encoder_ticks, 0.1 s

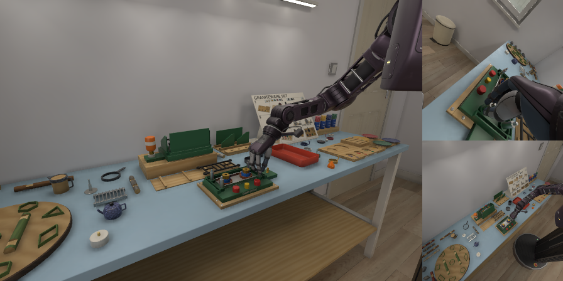R joints 32 44 -67 109 49 -46 -5, 391 -60 58, 1 0 -100, 46 89 0, 5, tips 13 30 105, 20 46 106, 5 49 106, -8 35 49, -18 34 45. Torso joints 752. Base. Camera 182 565 355, 52 -80 -29, -84 -55 -1
2414,2553,1284,3291,2607,1523,1992,5,13,30,105,20,46,106,5,49,106,-8,35,49,-18,34,45,752,0,0,2048

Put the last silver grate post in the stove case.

2414,2554,1284,3290,2607,1522,1992,11,13,26,105,20,51,106,5,53,106,-8,36,48,-17,34,45,752,0,0,2048
